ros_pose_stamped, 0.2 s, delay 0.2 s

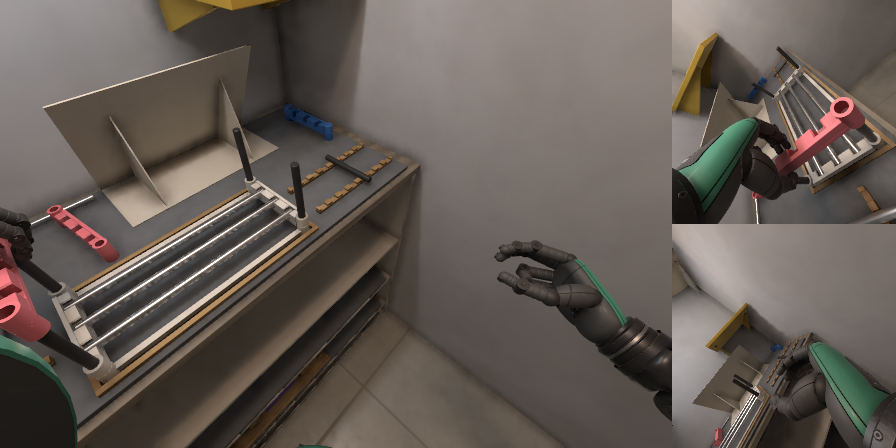R 411 -148 144, 8 100 0, 100 -8 0, 27, tips 15 26 124, 24 68 126, 6 68 126, -10 40 66, -21 40 59. L 221 498 198, 11 17 -98, -88 47 -2, 34, tips 15 -22 124, 23 -72 125, 7 -71 125, -10 -41 62, -22 -40 56. Base. Head 14 43. Camera 108 21 501, 66 18 -73, 25 -97 -2
right_pose: {position: {x: 0.4106, y: -0.1485, z: 0.1439}, orientation: {x: -0.518, y: -0.479, z: -0.522, w: 0.479}}
right_gripper: {position: 0.0274}
right_thumb: {thumb_x: 0.0151, thumb_y: 0.0256, thumb_z: 0.1244}
right_index: {index_x: 0.0235, index_y: 0.0682, index_z: 0.1256}
right_middle: {middle_x: 0.0061, middle_y: 0.0680, middle_z: 0.1256}
right_ring: {ring_x: -0.0098, ring_y: 0.0405, ring_z: 0.0663}
right_little: {little_x: -0.0210, little_y: 0.0396, little_z: 0.0592}
left_pose: {position: {x: 0.2211, y: 0.4977, z: 0.1985}, orientation: {x: -0.512, y: 0.853, z: 0.046, w: 0.092}}
left_gripper: {position: 0.0344}
left_thumb: {thumb_x: 0.0152, thumb_y: -0.0221, thumb_z: 0.1240}
left_index: {index_x: 0.0233, index_y: -0.0718, index_z: 0.1252}
left_middle: {middle_x: 0.0066, middle_y: -0.0713, middle_z: 0.1254}
left_ring: {ring_x: -0.0098, ring_y: -0.0412, ring_z: 0.0622}
left_little: {little_x: -0.0219, little_y: -0.0396, little_z: 0.0562}
base: {forward: 0.0000, left: 0.0000, turn_left: 0.000}
head: {pan: 0.250, tilt: 0.751}

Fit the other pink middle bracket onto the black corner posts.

right_pose: {position: {x: 0.4107, y: -0.1485, z: 0.1438}, orientation: {x: -0.518, y: -0.479, z: -0.522, w: 0.479}}
right_thumb: {thumb_x: 0.0149, thumb_y: 0.0256, thumb_z: 0.1244}
right_index: {index_x: 0.0235, index_y: 0.0683, index_z: 0.1256}
right_middle: {middle_x: 0.0069, middle_y: 0.0677, middle_z: 0.1255}
right_ring: {ring_x: -0.0099, ring_y: 0.0402, ring_z: 0.0659}
right_little: {little_x: -0.0215, little_y: 0.0396, little_z: 0.0586}
left_pose: {position: {x: 0.2197, y: 0.4953, z: 0.2163}, orientation: {x: -0.512, y: 0.853, z: 0.046, w: 0.092}}
left_gripper: {position: 0.0351}
left_thumb: {thumb_x: 0.0152, thumb_y: -0.0220, thumb_z: 0.1239}
left_index: {index_x: 0.0233, index_y: -0.0719, index_z: 0.1252}
left_middle: {middle_x: 0.0066, middle_y: -0.0718, middle_z: 0.1253}
left_ring: {ring_x: -0.0097, ring_y: -0.0408, ring_z: 0.0655}
left_little: {little_x: -0.0219, little_y: -0.0397, little_z: 0.0585}
base: {forward: -0.0001, left: 0.0001, turn_left: 0.000}
